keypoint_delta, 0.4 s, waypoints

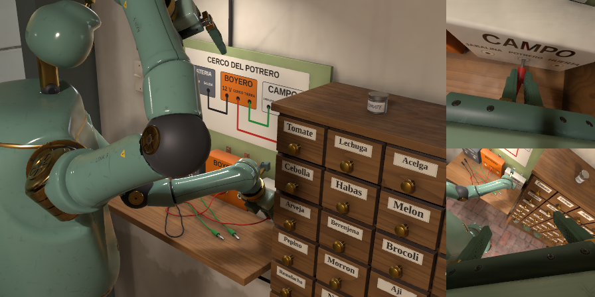R -57 232 1016, 38 73 57, 91 -41 -8, 110. L 145 796 1452, 41 81 42, 70 2 -72, 13. Base. Camera 849, 0 37 93, 100 -1 0

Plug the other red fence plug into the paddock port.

R502500501499501499499501499 L513501512493498510511498492 B500500500
